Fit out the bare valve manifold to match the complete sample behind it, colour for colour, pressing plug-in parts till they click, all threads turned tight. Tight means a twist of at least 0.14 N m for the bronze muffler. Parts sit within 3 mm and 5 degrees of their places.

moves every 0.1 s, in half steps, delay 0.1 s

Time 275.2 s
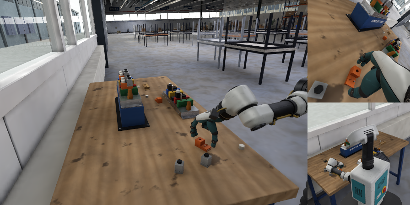C522 R543601405497600504440495580073t515502624i523591626m506591625r490540566l478540559e637557405

R502524499
R502510499
hold
hold
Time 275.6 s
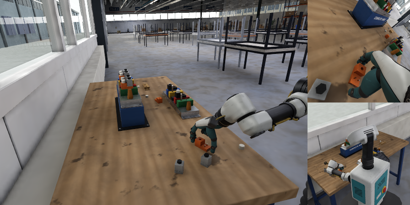C522 R543606405497600504440495580073t514502624i523591626m506591625r490540566l478540559e637557405

Rt501513500i500489500m500488500
hold
Ri500490500m500488500
Rt500511500m500501500
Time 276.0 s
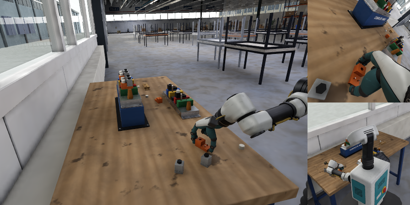C522 R543606405497600504440495580056t515510624i523581626m506581626r490540566l478540559e637557405

Rt500504500i500498499m500498499
Rt501514499i500494499m500493498r500500498l501500498
Rt502523497i499489499m500487497r500500497
Rt502527495i499488498m500487497l501500497
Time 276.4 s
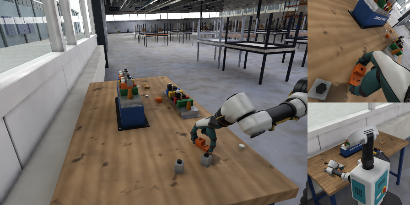C522 R543606405497600504440495580054t515511624i524580625m506580625r490540565l479540558e637557405

R503488500t502528495i499487498m499486497r500500497
R504470502501498502500t502528495r500500497l500500498
R501448519501492502500r500500497l500500498
R500436547501482502500r500500497l500501498
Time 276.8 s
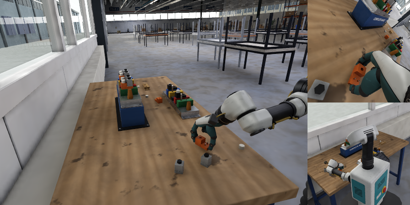C522 R543603406497600504439495579052t515512624i524579625m506579625r491540561l479540555e637558405

R499432580501470502500
R499440600500462500500r500501497l500501498
R496446610500460500500
R495452611500458500500
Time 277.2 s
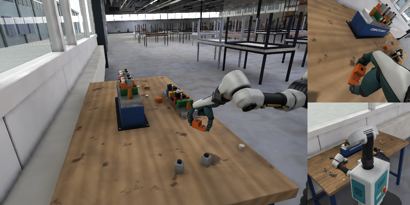C522 R542592422496600504424495565052t515512624i524579625m506579625r491540558l479541553e640563416

R496454612500458500500r499501499l500501498
R497458611500458500500
R497460614500456500500
R497462614500456500500r500501499
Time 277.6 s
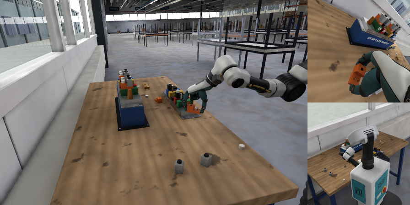C522 R541584444495600502409495540052t515512624i524579625m506579625r490541557l478542551e641564442

R497464617500456500500
R497466617500456500500
R495470615498456501500
R497472614498456501500
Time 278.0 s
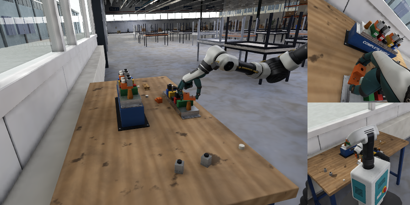C522 R539578467495600502401495510052t515512624i524579625m506579625r490542556l478542551e643553473

R496478610498460501500
R497486597498464501500
R498500571498474501500
R499514543500484500500
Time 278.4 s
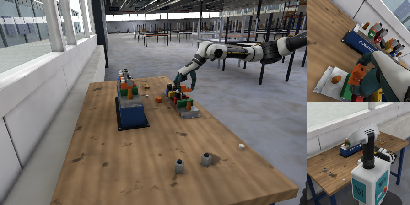C522 R538575488495600499402495483052t515512624i524579625m506579625r490542556l478542551e645535492

R502520516500494500500
hold
hold
hold
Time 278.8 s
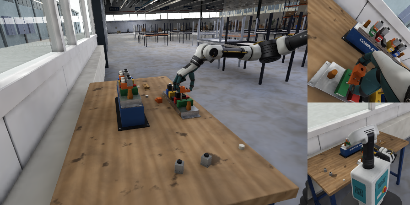C522 R538578492495600499403494478052t515512624i524579625m506579625r490542556l478542551e645533492

R500502497503498498500
R498506497504498495500
R496506495504498495500
R499504496
R503508498
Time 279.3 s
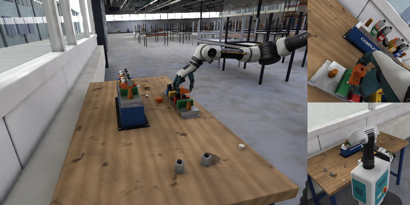C522 R538580492497600500403497477052t515512624i524579625m506579625r490542556l478542551e642535489

R506512498
R504520499
R503524498
R503526498
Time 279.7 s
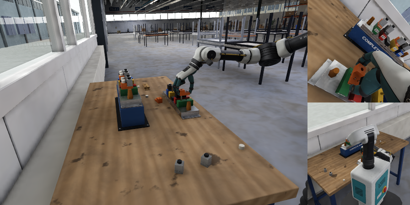C522 R538583492497600501403498477052t515512624i524579625m506579625r490542556l478542551e642537488

R503522498
R503518498
R503516498
R503512498
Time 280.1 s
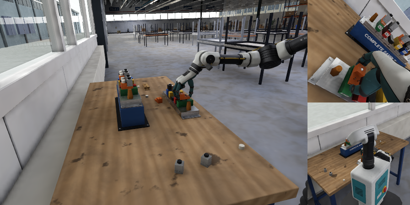C522 R538588492497600501403498477052t515512624i524579625m506579625r490542556l478542551e642539486

R503510498
hold
R503500498
hold
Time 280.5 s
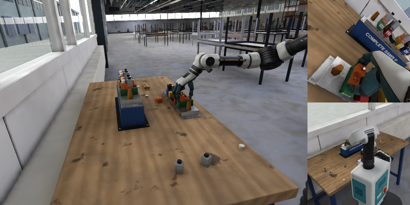C522 R538590492497600501403497477052t515512624i524579625m506579625r490542556l478542551e642540485

hold
Rt500514499i499493500m500493499
R502498499500500500500t500501500i500500501m500499500
Rt500498500i500502500m500502500
R503494498t500496500i500504500m500504500
R503480498t500494500i500507500m500508500r500499502l500499501
R504464495t500495500i500506500r500497503l501497503
R511448484500498500500t500499500r500499506l500499504
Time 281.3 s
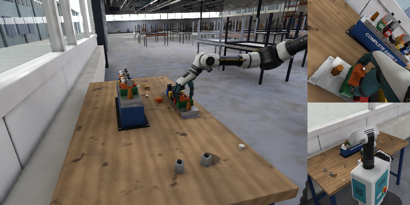C522 R537589492497600501403497477062t515507625i524584626m506583625r490542556l478542551e642540486

R516442471500496500500r500500504l500499503
R519456466500494500500r500499503l500499506
R517476465500494500500t500501500r500500502
R512492479r500500502
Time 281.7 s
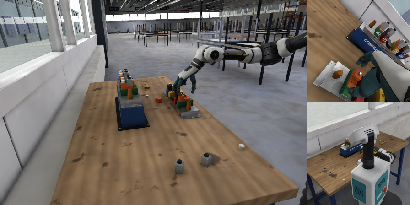C522 R540580487497600501403497475067t515505625i524587626m506588625r490540562l478539556e645535491

R504496489r500500502
Rr500500502
Rr500500502
hold
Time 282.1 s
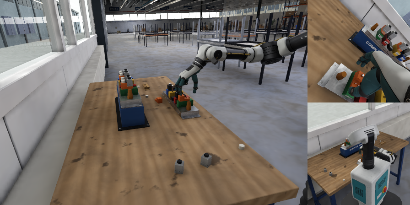C522 R541580485497600501404497473067t515506625i524587626m506588625r490540565l478539559e646535492

R507498490500498500500t500511500i500489500m500488500
R514500475500496500500
R524502452500492500500t500511500i500489500m500488500
R533506431500490500500t500509500
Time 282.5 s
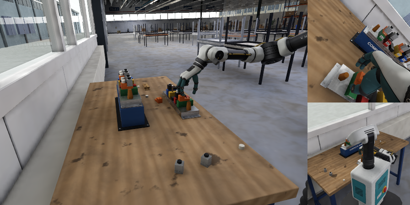C522 R542580482497600501404497472047t515515625i524578626m506577625r490540566l478539559e647535492

R542510412500486500500t500503500i500494500m500495500
R546512401499484498500t500503500
R547512398499484498500t500502499
R547514396499484498500t501511498i500495499m500495499r500501498l501501499
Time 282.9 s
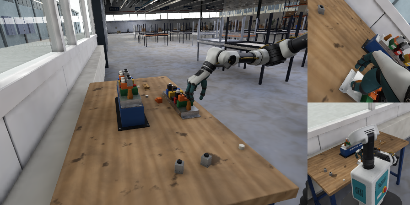C522 R550583465497600500407498463036t515521625i524571626m506571625r490540566l478539559e651538493

R547516396499484498500t500503499i500498499m500498499r500501500l501500500
R548516397500484497500t500499501i500501500m500501500r500500501
R547516396500484497500l500500501
R546516397499484498500
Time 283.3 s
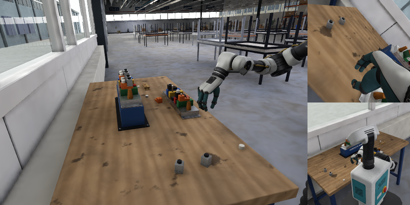C522 R560586444498600500412499453031t515524624i524570625m506570625r490540566l479539559e655549486

R547518396499482498500
R548520397500482500500
R547520398502484499500
R547522396500484497500
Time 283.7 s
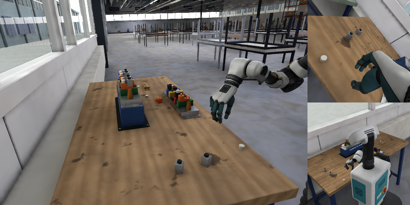C522 R569590424499600500418499443033t515523625i524571625m506571625r490540566l479539560e659564469

R544524401500484497500
R541528410500486500500
R532530429500490500500
R522530456500494500500
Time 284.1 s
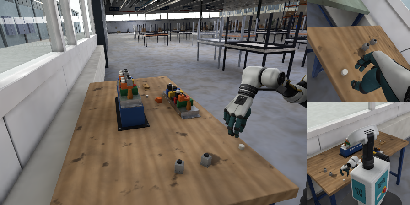C522 R577596406499600500424499435033t515523625i524571625m506571625r490540566l479539560e665575445

R512524479500496500500
hold
hold
hold
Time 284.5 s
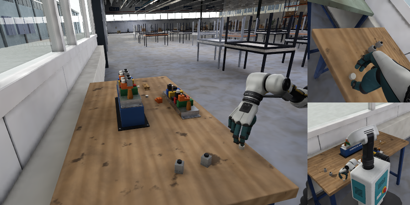C522 R579600402499600500426500433033t515523625i524571625m506571625r490540566l479539560e669576437

hold
R502512496
R500524497502500499500
R502530499
R502524499
